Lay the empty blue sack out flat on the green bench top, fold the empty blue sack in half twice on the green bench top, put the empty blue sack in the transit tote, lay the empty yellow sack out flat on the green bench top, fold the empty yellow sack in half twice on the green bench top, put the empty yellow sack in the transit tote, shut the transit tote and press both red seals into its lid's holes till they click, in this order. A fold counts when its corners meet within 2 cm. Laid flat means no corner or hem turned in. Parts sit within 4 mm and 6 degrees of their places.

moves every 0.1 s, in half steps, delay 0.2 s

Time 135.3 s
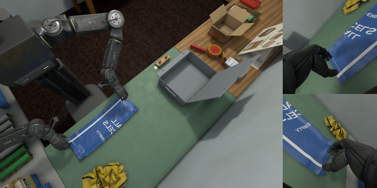C570 R381719254500600500567500426037t513514604i518564605m503564605r489565603l477567591e300651239 L460719326500600499434500575039t513486605i517435605m503435605r490435602l477434591e460640409

L499500501
R494506500t500503500i500497500m500497500r500496500l500495500 L496506504500498500500t500495500i500503500m500503500r500504500l500504500
R480534498499500499500t500505500i500495500m500495500r500494500l500494500 L486536509499492499500t500493500i500505500m500505500r500505500l500506500
R466564492m500495500l500494500 L475566512499486499500m500505500r500505500l500506500
R462580491t500504500i500496500m500496500r500496500 L472580512499486499500i500505500m500505500r500505500
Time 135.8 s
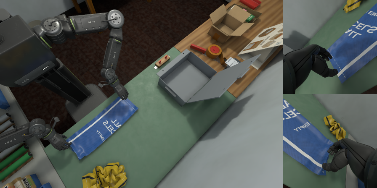C570 R381720254500600500567500425035t513515604i518563605m503563605r489563603l477564591e301651239 L460719327500600500433500574035t513484605i517437605m503437605r490436602l477436591e459640410

R467578494500500497500t500499500i500499500m501500500 L475576509499488499500t500496499i500502500m500501500r500503500
R479566496t500504500i500497500m500499500 L485564507t500491498i500504499m500502499e502532472
R489550500t500501500i500499500m500499500 L490552504t499500500i500501500m500501500
R496532501499500499500t500502500i500499500r500496500l500496500 L496532501t500502500
Rt500506499i500496499m500497499r500494500l500494500 L499516501
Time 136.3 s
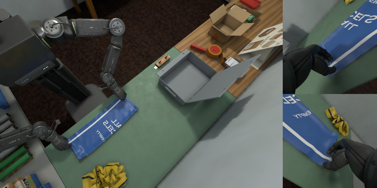C570 R376733252501600499566499425027t513519604i518558605m504559605r489558603l477560591e297657241 L457732329501600499428501569023t513477604i517442605m503441605r490442602l477440591e459647406

Rt500501500i500499500m501500500r500498500l500498500
Rt500504500i500497500m500499500r500497500l500497500 Lt500504501
Rt501507499i500496500m500498500
Rt501506499 Lr500501500
Rt501515496i500492498m500495499r500498499l501498500 Lt500498501i500503501m500504501r500506500l500505500
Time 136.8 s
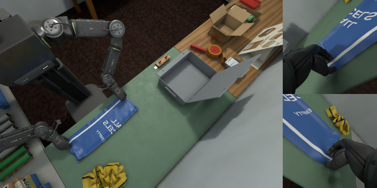C570 R375735252502600498566498425020t513523604i518555605m504557605r489554603l476555591e297658242 L456736329501600499427502569021t512477604i517443605m503443605r490442602l477440591e460649404

Rt503525490i499486495m500492497r500498500l501498500 L499508501500500500500
R497508500t503528488i499484494m500492497r500498500l500498500 Lt500497500i500504500m500505500l500505500
Ri499485495m500494498r500498500l500498500e506498497 Lt501494498i500505498m500502499r500505500l500506500
Rt504514493m500496500r500497500l500497500 Lt502482494i500511497m500505498r500505500l500506500
Rt504513494r500497500 Lt503474489i500514495m501507497
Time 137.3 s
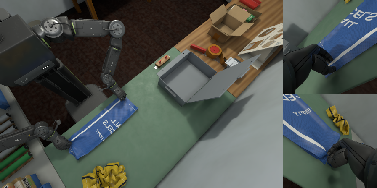C570 R375736252502600498566497425000t512539599i517549603m503549602r489551602l477552591e297659242 L456736328501600498427502569016t512475604i517447605m503447605r490448602l477445591e460649404

Rt503511496i500490497r500497500l500497500 Lt503476490i500514495
Rt503507498i500492498r500497500l500497500 Lt503481492
Rt502503499i500494499m500498500r500497500 Lt503488495i499509497m500503499r500501500l500501500
Rt502500501i500495500m500499501l500498500 Lt503492497i498507498m500503500r500502500
Rt501498502i500497500l500498500 Lt502496499i499505499l500502500
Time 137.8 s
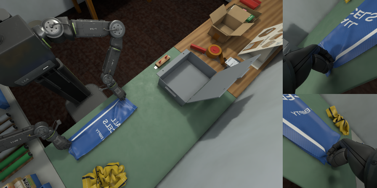C570 R375736252502600498566497425000t512538601i518548604m503548603r489546602l477548591e297658242 L456736329502600498427502569000t512463601i519452604m504450604r490452602l477451591e460649404

Rt501497502m500500501r500499500 Lt502499500i499504499m500502500r500502500
Rt501496502i500499500r500498500l500498500 Lt502502502i500502500m500501501
Rt501498501i500498500m500500501 Lt502502501l500501500
R497504503t502503499i500496499m500499500 L497504503t502498499i499503499m500501500
R497500503t502505499i499495499m500499500r500499500l500499500 L497500503t501496499i499504499m500502500r500501500l500501500
R497498503m500499500 L497498503
R497498503t502505498r500499500l500499500 L497496503
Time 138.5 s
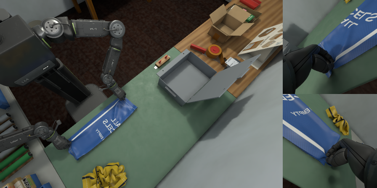C570 R375736252502600498566497425000t511535603i518546605m503546604r489543602l477545591e297658242 L456736328502600498427502569001t512465602i518453604m504451604r490455602l476453591e460649404

R497498503t502506498i500494498m500499500r500498500l500498500 Lr500501500l501501500
Rm500499500 Lt502495499i500504499
hold
L499498501t502495498m500502499r500501500l500501500
Rt502506498 Lt502494498i500505498m500503499
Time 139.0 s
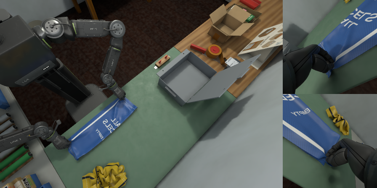C570 R375735252502600499566498425000t511535603i518546605m503544604r489541603l476543592e297658242 L456735329501600499427502569000t512465603i517453605m504452605r490456602l477454591e460649404

R499498501499500499500 Lr500501500l500501500
hold
Li499505499
hold
hold
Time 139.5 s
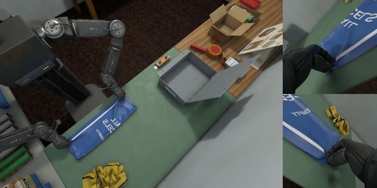C570 R375735252502600498566497425000t512535603i518546605m503544604r489541602l476542592e297658242 L456735329501600499427502569000t512465603i518453605m503452605r490457602l477456591e460648404

Lr500501500l500501500
R496502499 L497502500i500505498m500503499
hold
hold
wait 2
R497486497501500501500t502504498i499496498m500501500r500502500l500501501
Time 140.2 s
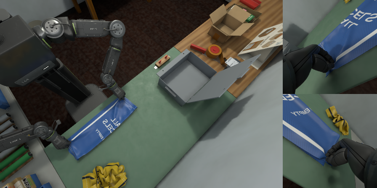C570 R375735252502600498566497425000t512536603i518546605m503544604r489541602l476542592e297658242 L456735329501600499427502569000t512465603i518454605m503453605r490458603l477457591e460649404

R494470492t501495501i500504500m500508502r500510501l498508501
R487456482t501483501i500514500m500517501r499518501l499518501
R478450474t501479502i500518500m500519501r500519500l501518500
R475448468t500483501r501513499l502516499
R474450467r501508499
R481462476r500505499l501506499
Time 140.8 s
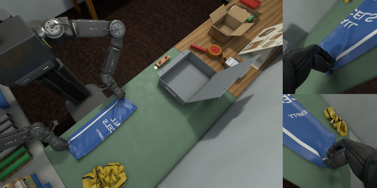C570 R373730250501600499566498425022t513523604i518557605m503558605r489556603l475557593e293654241 L456735329501600499427502569000t512465603i518454605m503453605r490458603l477457591e460649404

Rr500503500
hold
L500500500
hold
hold
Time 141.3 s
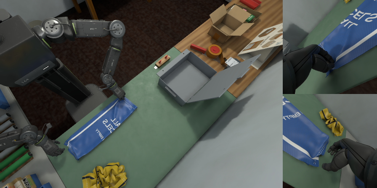C570 R370723246501600499566498425038t513514605i518565605m503564605r489565602l477567592e288649241 L456735329501600499427502569000t512465603i518454605m503453605r490458602l477457591e460649404

R514526500499506499500t500499500i500501500m500502500r500502500l500501500e528514497
R527552501497510497500
R530564501497512497500
R521558501t500499500i500501500
R510548501
R503540503
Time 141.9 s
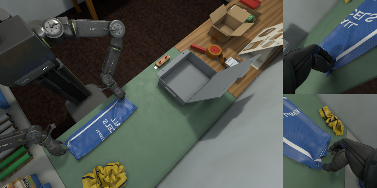C570 R373729245502600498563497423040t513513605i518565605m503566605r489567602l477568592e293653241 L456735328501600499427502569000t512465603i518454605m503453605r490458603l477457591e460649404

R500526503
R499514501
hold
hold
hold
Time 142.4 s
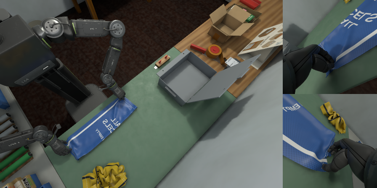C570 R375735246502600497562496422041t512513604i518566605m503566605r489567602l477568592e296657242 L456735329501600499427502569000t512465603i518454605m503453605r490458602l477457591e460649404

Rt501505500i500495500m500494500r500494500l500494500
Rt501511500i500489500m500489500r500489500l500488500
Rt501512500i500488500m500488500r500488500l500488500
R499508499496500499500t501506500m500495500r500494500l500496500
Rt502512498i500495499m500497499r500495500l500497500
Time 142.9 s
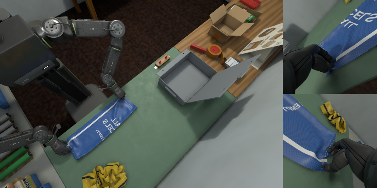C570 R375736246502600498562497422035t511514604i518562605m503562605r489562602l477562592e296657242 L456735329501600499427502569000t512465603i518454605m503453605r490458602l477457591e460649404

Rt503524493i499490497m500494498r500495500l500496500
Rt504532488i499486495m500491497
R497506500i499487495m501492497r500496500l500496500
R496504501499500499500i500489496m501494498r500496500l500496500
R496504501t502516493i500488496m500495499r500496500l500496500
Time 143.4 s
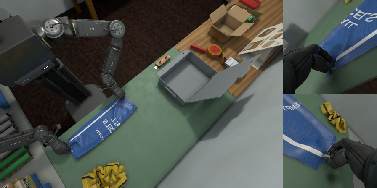C570 R375736245502600497562496422001t513536600i517548603m503550603r489551603l477553592e296658242 L456735328501600499427502569000t512465603i518454605m503453605r490458603l477457591e460649404

Rt502514494i500489497
Rt501511495i499490497r500497500l500497500
Rt501507498i499492498m500497500r500497500l500497500
Rt500503500i499494499m500499501l500497500
Rt500500501i500495500
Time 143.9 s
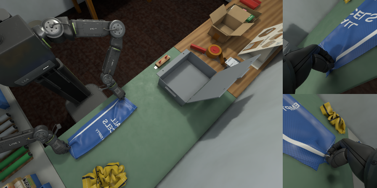C570 R375736245503600496562495422000t514536601i518549604m503546603r489546603l477548592e296658242 L456735328501600499427502569000t512465603i518454605m503453605r490458602l477457591e460649404

Rt500499501i500496500r500498500l500498500
Rt500498501l500498500
Rt500498501i500498500r500498500
Rt499498501m500500501
R496504501t500502500i500497499m500499500l500499500
R496502501t500506498i500495498m500498499
R496498501t500507498i500494498r500499500l500499500
R496496501
hold
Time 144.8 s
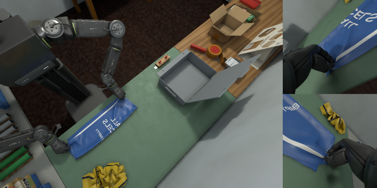C570 R375736245503600496562495422000t513533603i518547605m503545604r489542603l477543592e296658242 L456735328501600499427502569000t512465603i518454605m503453605r490458603l477457591e460649404

Rm501498500
hold
Rr500499500l500499500
Rm500498499
Rt500507498
R499494501 L499496499
R500474503501498501500i499494498 L503476494500502500500
